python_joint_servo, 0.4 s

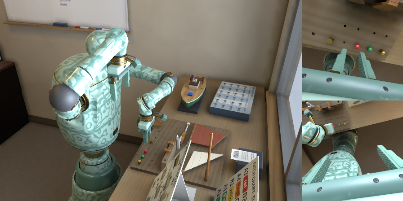R joints 148 47 -86 112 -97 144 -160, 303 -200 1278, 0 0 -100, 0 -100 0, 110. L joints 89 4 -88 105 -137 116 62, 356 -54 940, 0 0 -100, -1 -100 0, 29. Torso joints 305. Base. Camera 745 -1089 1800, -29 82 -50, 94 33 -1
right.servo_j([2.591, 0.816, -1.509, 1.962, -1.694, 2.505, -2.797])
right.gripper.move(0.110)
left.servo_j([1.549, 0.068, -1.529, 1.837, -2.397, 2.018, 1.083])
left.gripper.move(0.029)
torso.move(0.305)
base.move(0.000, 0.000, 0.000)

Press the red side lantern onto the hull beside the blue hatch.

right.servo_j([2.590, 0.816, -1.509, 1.962, -1.694, 2.504, -2.796])
left.servo_j([1.492, 0.024, -1.571, 1.781, -2.439, 1.964, 1.104])
